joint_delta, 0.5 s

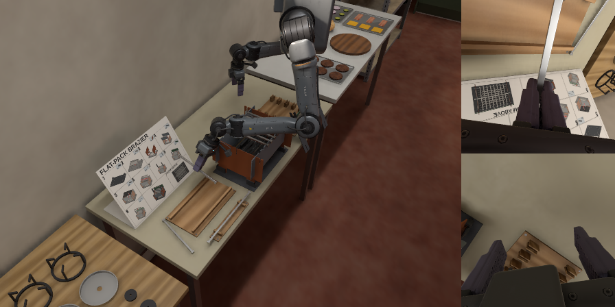R joints -24 6 -16 121 -6 -96 3, 275 -161 177, 0 0 -100, 34 -94 0, 94. L joints -18 23 -5 104 14 -62 -26, 416 411 155, 43 34 -84, 37 78 51, 7. Torso joints 716. Base. Camera 196 1592 1389, 5 -72 -69, -100 -6 0

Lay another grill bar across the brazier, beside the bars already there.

R500501500500500500501500 L428558397699634339489493 B500500500
